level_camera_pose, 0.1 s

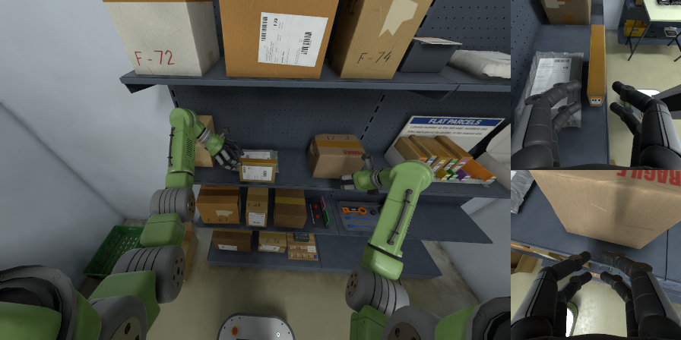R 371 521 455, -13 78 61, 98 0 22, 12, tips 18 -14 146, 18 14 146, -18 14 147, -18 -14 147. L -76 482 540, 70 71 -5, -7 0 -100, 46, tips 18 31 147, 18 -31 146, -18 -31 146, -18 31 146. Base. Head 3 45. Camera 1636, 0 71 71, 100 0 0
R593630364487578561598500522012t500500500i500500500m500500500r500500500 L481621385570571495493500400046t500500500i500500500m500500500r500500500 B500500500 E500500

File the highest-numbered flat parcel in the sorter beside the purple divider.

Rr500501500 L486626384570571495493500400046
